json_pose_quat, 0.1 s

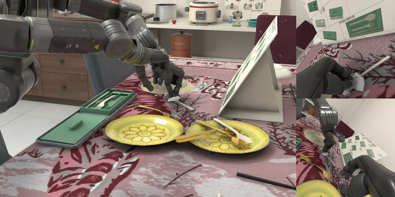R 461 -256 888, 21 27 -94, 58 74 34, 18, tips 15 31 124, 24 64 125, 7 63 125, -10 41 66, -21 39 59. L 523 9 769, 1 0 -100, -89 -46 0, 0, tips 19 -41 125, 26 -51 126, 5 -43 123, -10 -43 56, -22 -42 51. Base. Camera 479 -1302 1197, -3 95 -32, 100 3 -1
{"right": {"position": [0.461, -0.256, 0.888], "rotation": [0.058, 0.321, 0.931, 0.163], "gripper": 0.018, "thumb": [0.015, 0.031, 0.124], "index": [0.024, 0.064, 0.125], "middle": [0.007, 0.063, 0.125], "ring": [-0.010, 0.041, 0.066], "little": [-0.021, 0.039, 0.059]}, "left": {"position": [0.523, 0.009, 0.769], "rotation": [0.000, -0.854, 0.520, -0.003], "gripper": 0.000, "thumb": [0.019, -0.041, 0.125], "index": [0.026, -0.051, 0.126], "middle": [0.005, -0.043, 0.123], "ring": [-0.010, -0.043, 0.056], "little": [-0.022, -0.042, 0.051]}, "base": [0.000, 0.000, 0.000]}

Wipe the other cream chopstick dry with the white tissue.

{"right": {"thumb": [0.015, 0.030, 0.124], "ring": [-0.010, 0.040, 0.065]}, "left": {"position": [0.516, 0.022, 0.768], "rotation": [0.000, -0.854, 0.520, -0.001], "thumb": [0.017, -0.060, 0.117], "index": [0.021, -0.039, 0.121], "middle": [0.005, -0.039, 0.121], "little": [-0.021, -0.041, 0.051]}}
